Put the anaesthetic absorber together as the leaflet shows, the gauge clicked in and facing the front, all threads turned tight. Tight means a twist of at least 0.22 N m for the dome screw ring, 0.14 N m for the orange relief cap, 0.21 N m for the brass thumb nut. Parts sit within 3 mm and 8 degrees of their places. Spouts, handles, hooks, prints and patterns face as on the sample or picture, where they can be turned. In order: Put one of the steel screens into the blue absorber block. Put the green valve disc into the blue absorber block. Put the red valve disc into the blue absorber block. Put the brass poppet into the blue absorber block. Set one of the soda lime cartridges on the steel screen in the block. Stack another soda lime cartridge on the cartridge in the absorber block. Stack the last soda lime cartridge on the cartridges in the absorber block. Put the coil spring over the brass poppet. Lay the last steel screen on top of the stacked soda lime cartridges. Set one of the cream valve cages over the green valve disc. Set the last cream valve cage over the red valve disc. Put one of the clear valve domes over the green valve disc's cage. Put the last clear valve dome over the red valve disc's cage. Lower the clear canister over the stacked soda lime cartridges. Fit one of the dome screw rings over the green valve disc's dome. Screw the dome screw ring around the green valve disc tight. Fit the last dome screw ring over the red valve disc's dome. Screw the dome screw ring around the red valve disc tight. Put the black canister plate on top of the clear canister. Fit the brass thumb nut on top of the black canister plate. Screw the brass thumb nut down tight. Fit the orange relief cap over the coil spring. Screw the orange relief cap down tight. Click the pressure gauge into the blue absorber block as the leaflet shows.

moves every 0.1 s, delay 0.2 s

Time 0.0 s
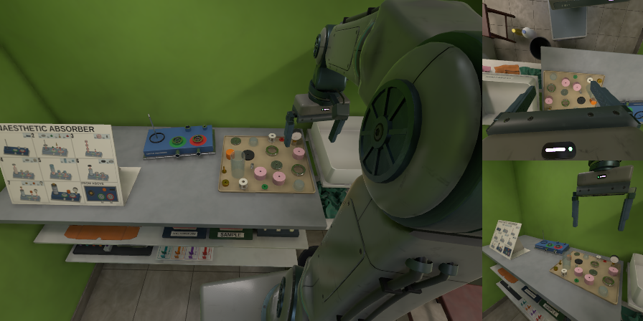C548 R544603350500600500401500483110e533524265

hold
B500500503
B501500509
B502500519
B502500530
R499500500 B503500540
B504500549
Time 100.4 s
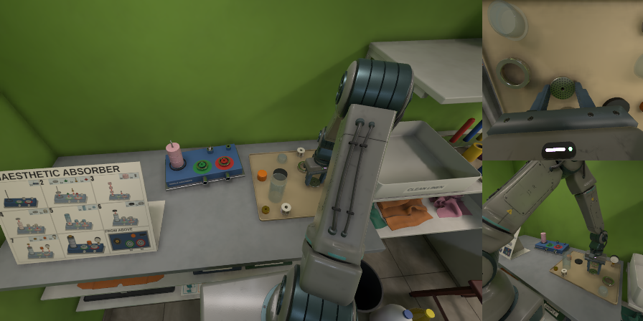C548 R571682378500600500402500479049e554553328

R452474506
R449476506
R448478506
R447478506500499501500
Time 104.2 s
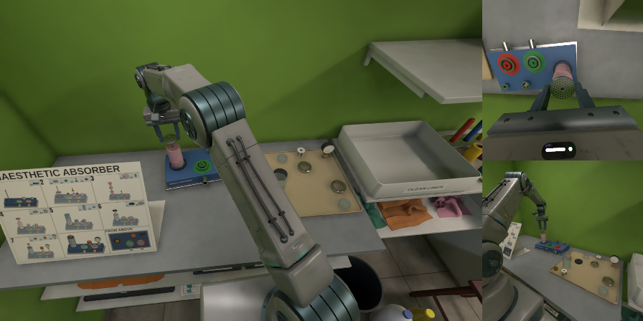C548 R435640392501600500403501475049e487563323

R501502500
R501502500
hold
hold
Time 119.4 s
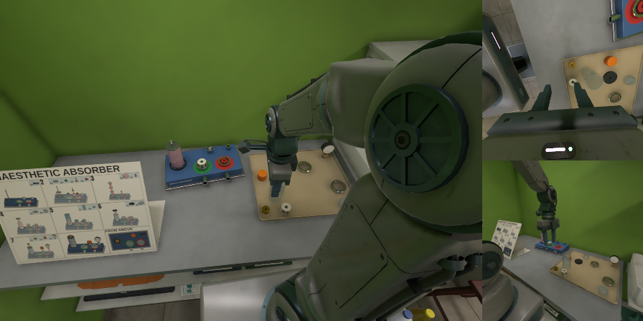C548 R525636338500600500501500600045e535524267

R522528512500520500500
R519530511500520500500
R516533509500520500500
R513535507500520499500
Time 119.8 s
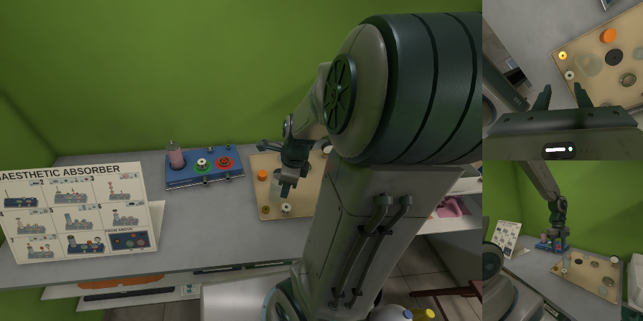C548 R534646343500600500529500596045e530526278

R510538505500519499500e487513540
R507542504501517500500e489517543
R505540503501513500500
R503533502500507500500
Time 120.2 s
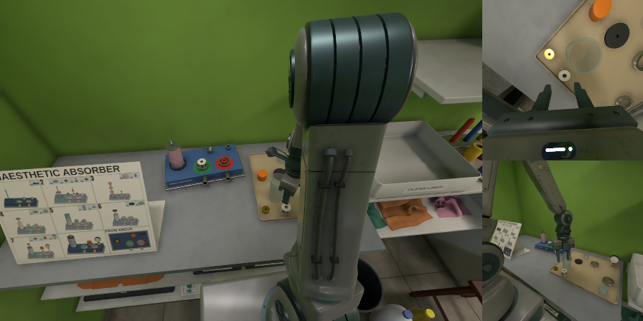C548 R539661346500600499554500584045e525530294

R501521500
R500510500
hold
hold
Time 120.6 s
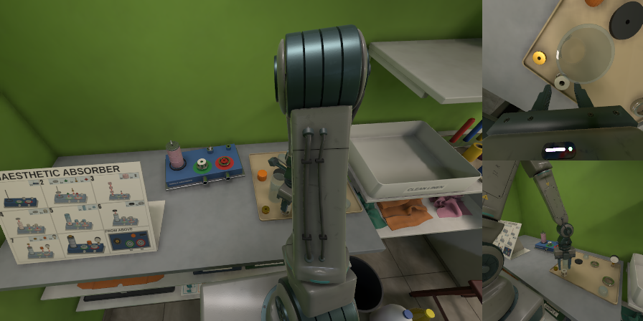C548 R540673346500600499562500579045e523537308

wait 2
R499506500
R499513500
R499517500
R500516499
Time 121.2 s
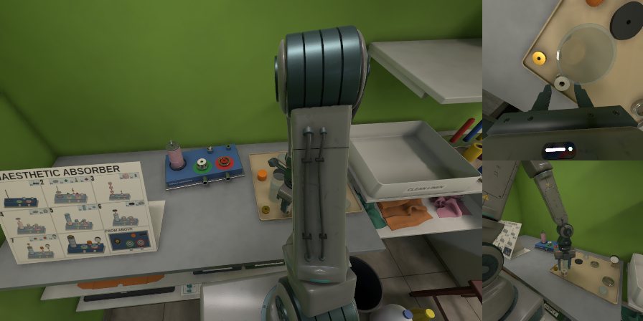C548 R540674347500600500561500579045e523537310

R500510499
R500504500
hold
hold
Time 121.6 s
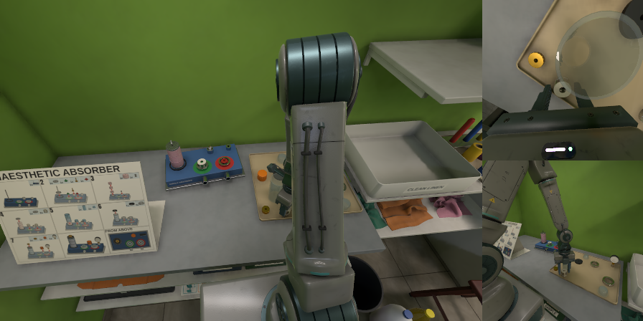C548 R540680346500600499561500579045e525541315

R500500500501500500460
R500500500501500500460
R500500500500500500468
hold
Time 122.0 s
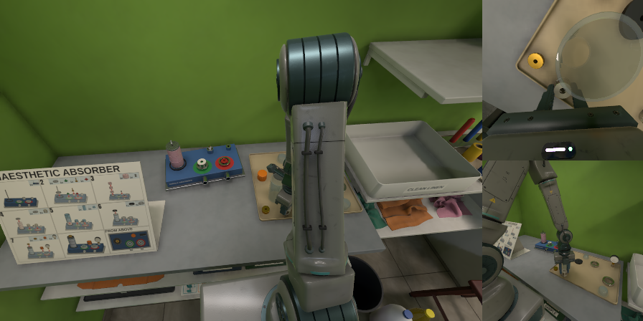C548 R540681346500600500561500579032e525541315

R500498500
R500490499
R500479499
R499466500500495500500
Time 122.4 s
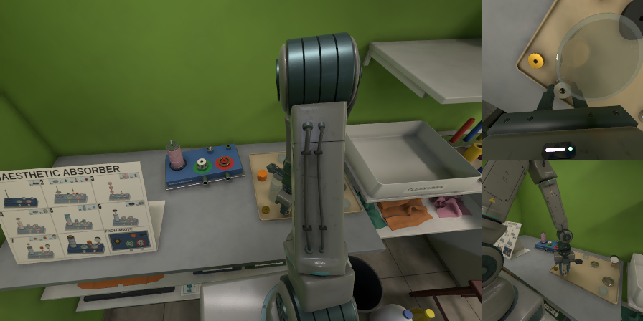C548 R540680346500600500561500579032e525540315

R498456501500489500500
R497452503500484500500
R496453504500482500500
R495455506500481500500
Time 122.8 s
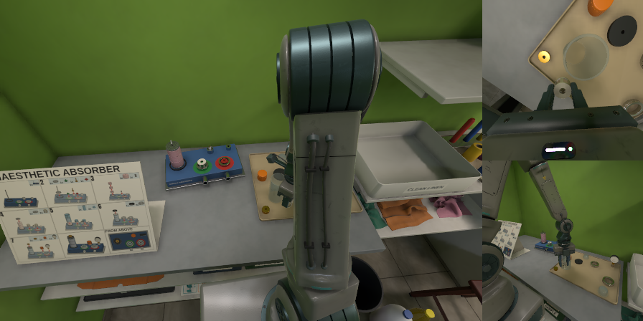C548 R539665347500600500553500585032e523534303

R493456506500480500500
R489457509500480500500
R486459512499480500500
R481463516499480500500
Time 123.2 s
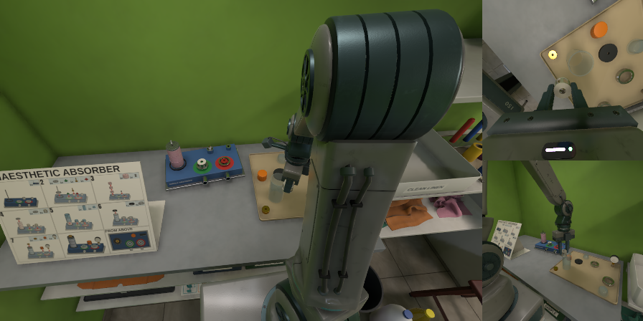C548 R537647349500600501528499596032e527528287

R477468520500480500500
R472479525500481500500
R468489528500481500500
R466500530500480500500
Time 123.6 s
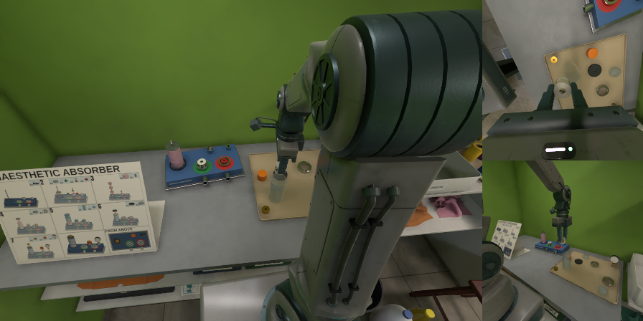C548 R528632356500600500500500600032e528526281

R466507530500480500500
R467513529501480500500
R467516529501481501500
R468518527501481501500
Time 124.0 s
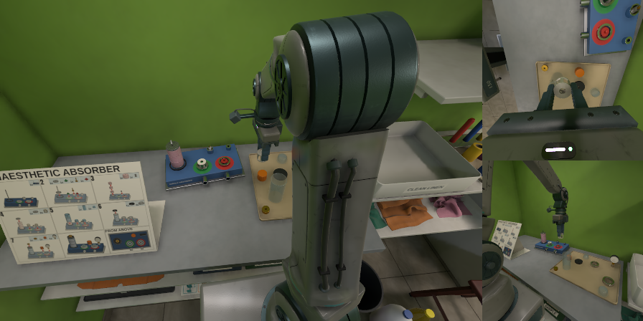C548 R515632368501600499473501596032e522529290

R469520527500481500500
R470521527500480500500
R470522527500480500500
R471523526501480501500
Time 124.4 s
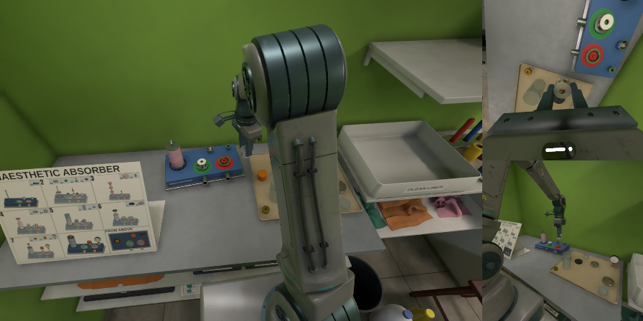C548 R501640379501600500447501585032e514535302

R471525525501481501500
R472528524501482500500
R474530523500485500500
R480528517500490500500
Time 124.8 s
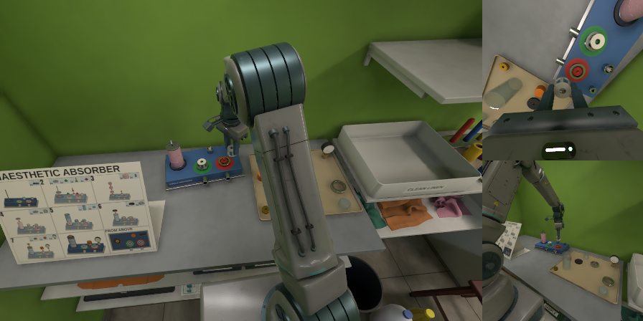C548 R489650389500600500426500567032e508544314

R489523510
R496513504
hold
hold
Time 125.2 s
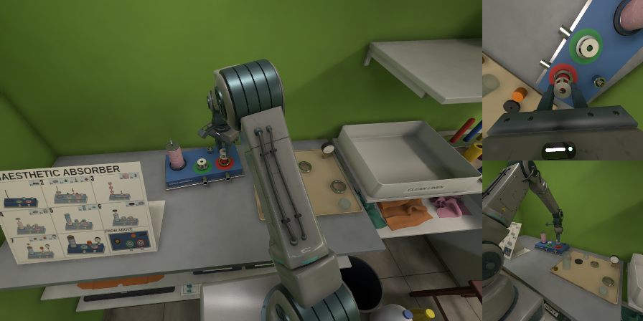C548 R482661395500600500418501558032e503553324

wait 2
R500500500
R500502500501500500500
R500504499501500499500
R500505499
R500506500
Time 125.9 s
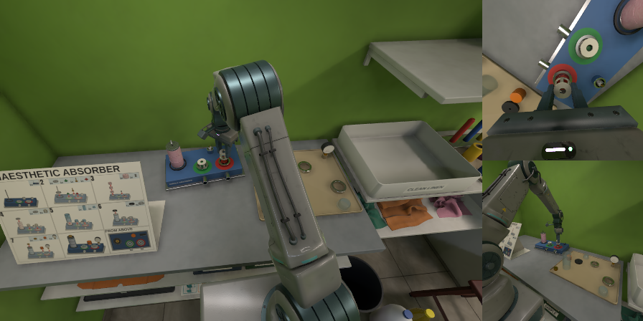C548 R482661395500600500418500558032e503554324

R500506500
R500506500
R500505500
R500505500
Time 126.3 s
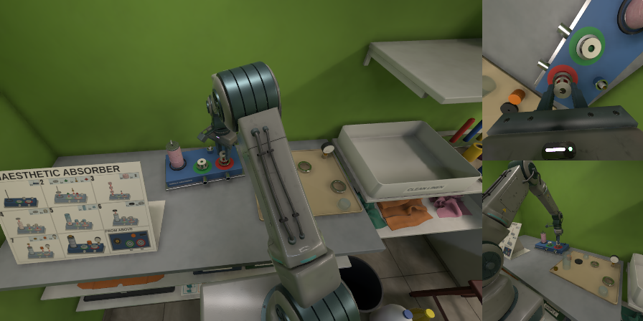C548 R482664395501600501418501558032e502555325

R500505500
R500504500
R500503500
R501503500
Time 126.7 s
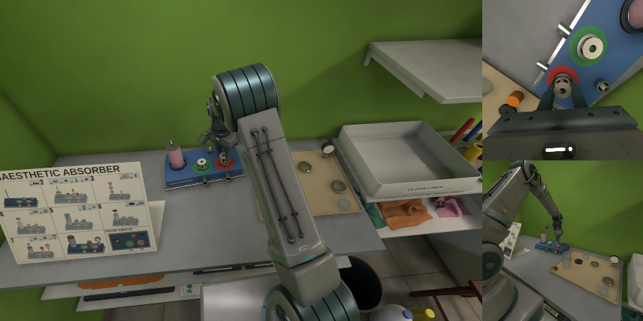C548 R482666395501600501418500558032e501556325

R501504500
R500500500
hold
hold
